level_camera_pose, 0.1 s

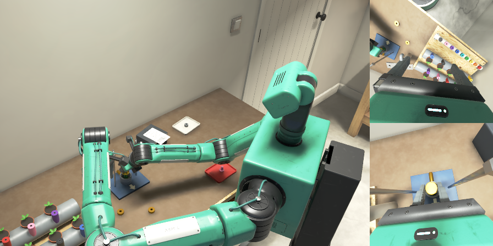R -174 1252 1267, -39 81 43, 74 0 67, 32. L -213 996 916, 0 100 0, -41 0 -91, 110. Base. Camera 1346, 4 61 79, 100 -7 0
R456813567461581543574500567032 L447749479500600500459500409110 B500500500

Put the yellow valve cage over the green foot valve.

R456814567461581543574500567028
